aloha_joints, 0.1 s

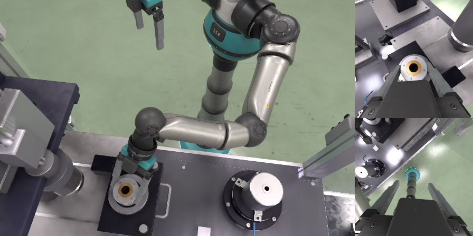R joints 123 15 -76 80 -60 115 -104, 339 -2 635, 0 0 -100, 0 -100 0, 80. L joints 71 35 -52 82 -141 91 -130, 608 240 427, 57 20 -80, 32 -95 0, 69. Torso joints 536. Camera 592 442 1150, -28 -36 -89, -79 61 0
[1.243, 0.609, -0.904, 1.437, -2.462, 1.588, -2.272, 0.87, 2.146, 0.261, -1.329, 1.401, -1.039, 2.004, -1.813, 1.00, 0.536]

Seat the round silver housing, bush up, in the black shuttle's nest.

[1.233, 0.615, -0.907, 1.446, -2.465, 1.581, -2.265, 0.74, 2.146, 0.263, -1.329, 1.403, -1.038, 2.004, -1.811, 1.00, 0.536]
